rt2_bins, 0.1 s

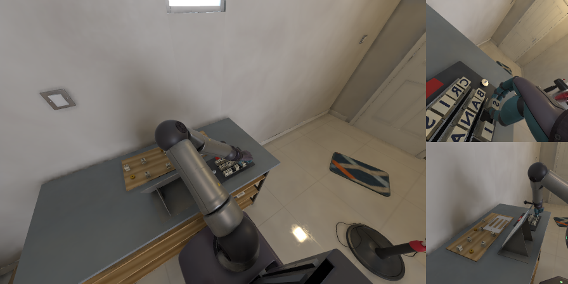R 389 -338 793, -2 -14 -99, 2 -99 14, 20, tips 14 29 124, 24 64 125, 6 64 126, -10 43 56, -22 42 50. Base. Head -31 44. Camera 13 111 1518, 61 -37 -70, -51 -86 0

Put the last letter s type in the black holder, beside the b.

0 128 128 128 128 128 128 243 128 128 128 128 128 128 128 128 128 128 128 128 128 128 128 128 128 128 128 128
